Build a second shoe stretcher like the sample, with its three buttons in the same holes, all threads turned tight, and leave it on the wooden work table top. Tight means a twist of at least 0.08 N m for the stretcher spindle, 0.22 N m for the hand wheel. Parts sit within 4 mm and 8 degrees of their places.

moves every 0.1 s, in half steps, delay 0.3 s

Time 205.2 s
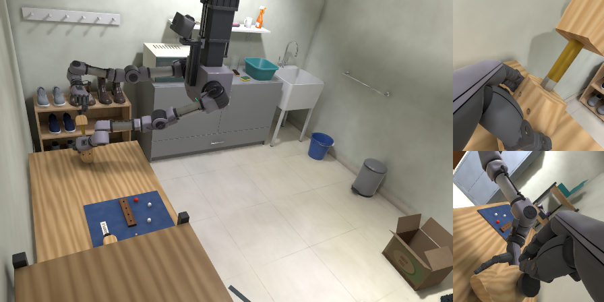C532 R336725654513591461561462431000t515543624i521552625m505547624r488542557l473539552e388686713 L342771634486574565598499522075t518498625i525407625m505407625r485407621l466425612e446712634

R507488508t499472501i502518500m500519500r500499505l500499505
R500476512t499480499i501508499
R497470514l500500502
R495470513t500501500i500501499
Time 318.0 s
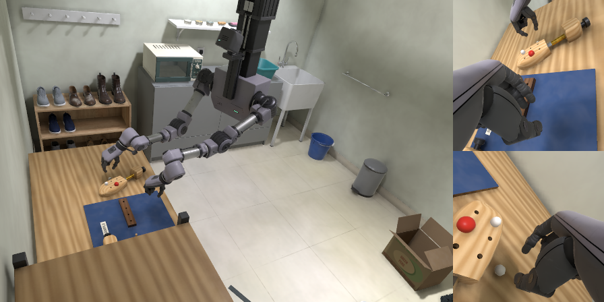C532 R388779595484598509427495431018t515523624i522569625m505544574r489541567l473538560e469737665 L459762541501600500593499462029t515475624i522431625m505431625r489460566l473462560e530706591

R502536499
R500510500
hold
hold
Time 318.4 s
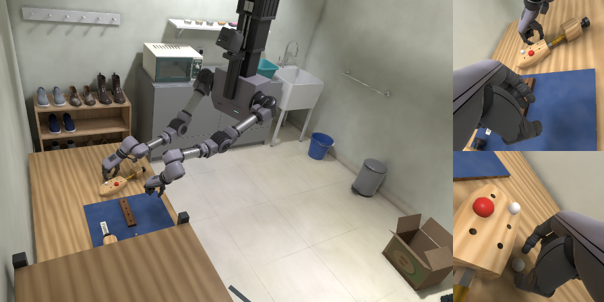C532 R388793595485598509428495431018t515523624i522569625m505544574r489541567l473538560e469736665 L460762541501600500593499462029t515475624i522431625m505431625r489460566l473462560e530706591

hold
Rt500501500
Rt500504500i500497500
hold
Rt500504500i500497500
Rt500503500i500497500
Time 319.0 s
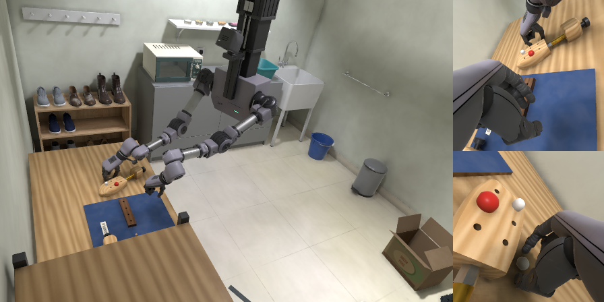C532 R388794595484598509428495431017t515524624i522569625m505544574r489541567l473538560e469736665 L460762541501600500593499462029t515475624i522431625m505431625r489460566l473462560e530706591

Rt500503500i500497500
Rt500503500i500497500
Rt500503500i500496500
Rt500503500
